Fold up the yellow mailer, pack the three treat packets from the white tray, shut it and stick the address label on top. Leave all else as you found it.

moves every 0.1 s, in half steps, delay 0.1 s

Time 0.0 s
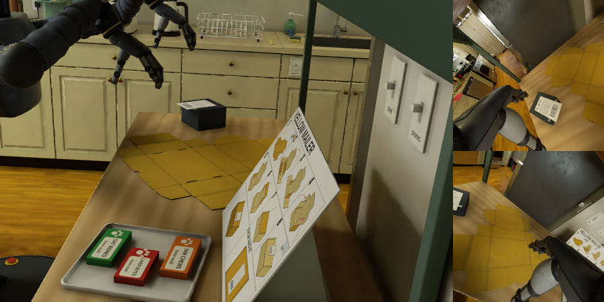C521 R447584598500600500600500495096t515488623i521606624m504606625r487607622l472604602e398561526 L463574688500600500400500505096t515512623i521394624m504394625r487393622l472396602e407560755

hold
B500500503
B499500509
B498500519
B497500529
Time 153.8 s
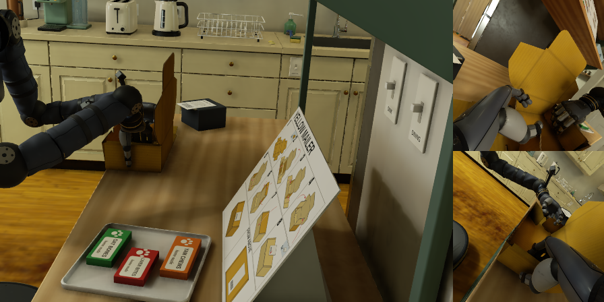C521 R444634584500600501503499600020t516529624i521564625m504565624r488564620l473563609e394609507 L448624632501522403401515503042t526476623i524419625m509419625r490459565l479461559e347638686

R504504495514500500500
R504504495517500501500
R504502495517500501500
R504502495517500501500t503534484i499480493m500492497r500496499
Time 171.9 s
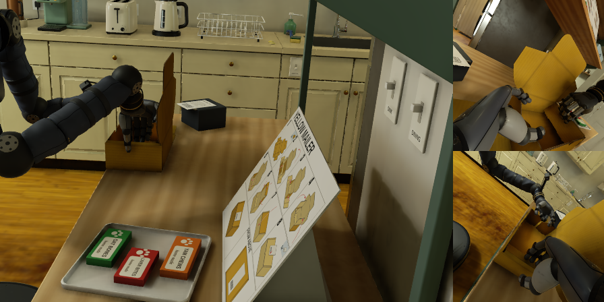C521 R445621582500600499504501600032t515524624i521570626m505571625r488569621l473572610e397603505 L446623637498523403401512505059t525486625i524414626m511410625r490459564l479461559e347636689

R508478476503500501500
R508496480m499499501
R507516488
R505534497
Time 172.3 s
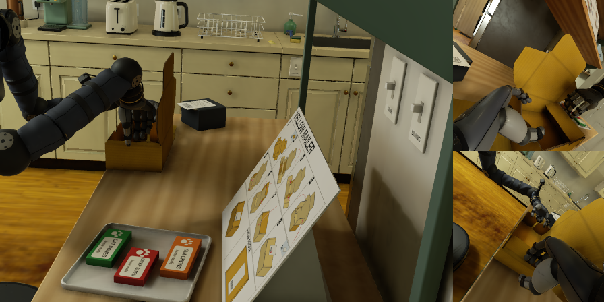C521 R446617577500600501504499600031t515524624i521569626m504570625r488569621l473572610e397600503 L446623637498523403401512505060t525487625i524414626m511410625r490459564l479461559e347636689

R503536501
R502532499
Rm500505503
Rm500506504
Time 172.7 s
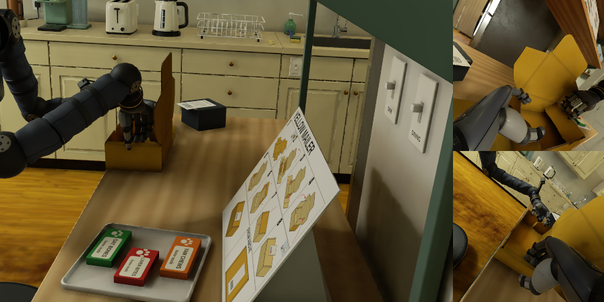C521 R446619578501600503504497600028t515524624i521569626m504565622r488569621l473572610e396602502 L446623637498522403401512505060t525487625i524414626m510410625r490459564l479461559e347636689

Ri500501500m500507505
Rm500508505
Rm500509506
Rm500510506
R502514499t500492500i499509499m500521506r500509500l500508500
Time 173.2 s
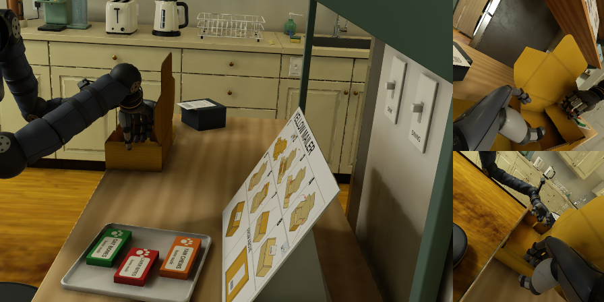C521 R446619578502600503504497600029t515524624i521570625m504565622r488569621l473572610e396602502 L446623637498522403401512505060t525487625i524414626m510410625r490459564l479461559e347636689

R502488499t500491500i499511499m500524506r500510500l500509500
R499474510499500503500i500508500m500526505
R498478530508500502500i500502501m500512501
R499498534514500500500m500494498
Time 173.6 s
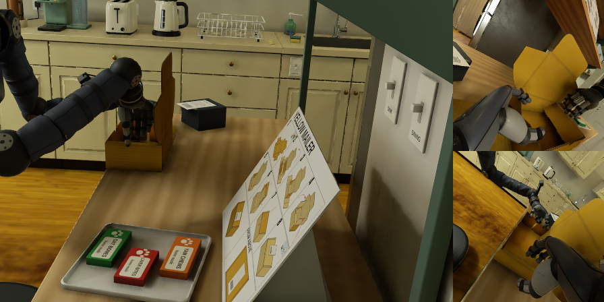C521 R445615579500600504504496600054t515516624i521580625m504589628r488579621l473580610e397601502 L446623637498523403401512505060t525487625i524414626m510411625r490459564l479461559e347636689

R499524524522500500500i500499500m500489497
R502542513523500499500m500491498
R504552509521500498500m500496499
R503552512517500501500
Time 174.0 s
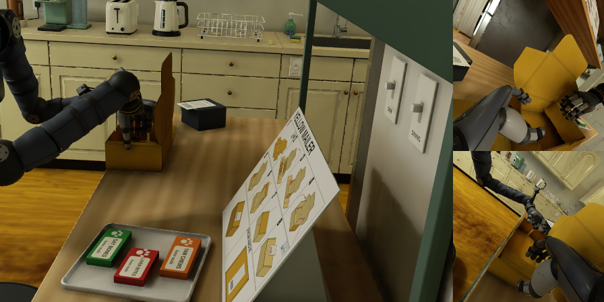C521 R445622584501598521504479598049t515515624i521579625m504579625r488579621l473580610e392609503 L446623637498523403401512505060t525487625i524414626m510411625r490459564l479461559e346636689

R504546517513500501500m500499500
R504532517509500499500
hold
hold
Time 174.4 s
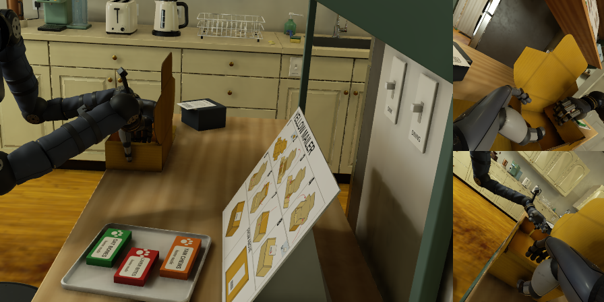C521 R445628587501596527504473596051t515513624i521579625m504578625r488579621l473580610e388613505 L446623637498523403401512505060t525487625i524414626m510411625r490459564l479461559e346636689

Rt500503500
hold
R501506502496500501500t500501500i500495500m500495500r500495500l500497500
R498514504489498502500
R498518504485498503500i500495500m500495500r500495500
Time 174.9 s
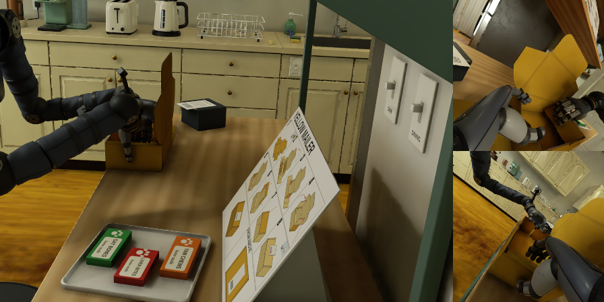C521 R444629587501597525504475597048t514514624i521576625m504576625r488577621l473579610e389613505 L446623637498523403401512505060t525487625i524414626m510411625r490459564l479461559e346636689

R501518502484500501500i500495500m500495500r500495500l500497500
R502516499484500501500i500495500m500495500r500495500
R502516496484500501500i500495500m499500500r500495500l500497500
R503512498486500500500i500495500m500502500r500495500l500497500
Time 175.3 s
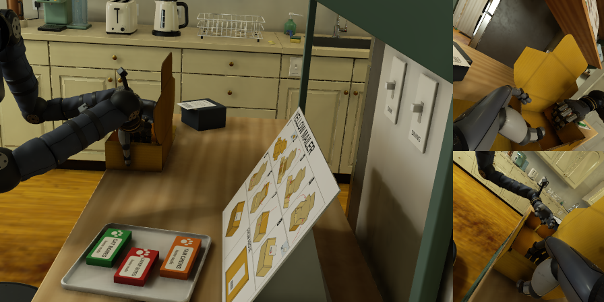C521 R444632587500599513503487599042t515514624i521570625m504570625r488571621l473576610e391611506 L446623637498523403401512505060t525487625i524414626m510411625r490459564l479461559e346636689

R502510496490500499500t501506500i500498500m500498500r500495500l500495500
R504510495493500500500t502521496i500491497m500493498l500492500
R503508493t503534491i500484495m500489497r500496499
R502506496498500501500t503535488i500482494m500490497r500495499
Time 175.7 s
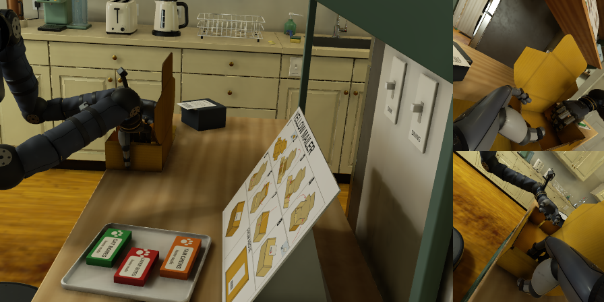C521 R444634586500600507503493600032t515521624i521567625m504569625r488566622l473570610e392610506 L446623637498522403401512505060t525487625i524414626m510411625r490459564l479461559e346636689

R503502501t503531488i499482494m501490497l500498500
R502500506t503527489i499485495m501492498r500497499l500494500
R503498508507500500500t502522491i499487496m500493499r500497499l500493500
R502498506512500499500t503524490i500485495m500494499l500493500
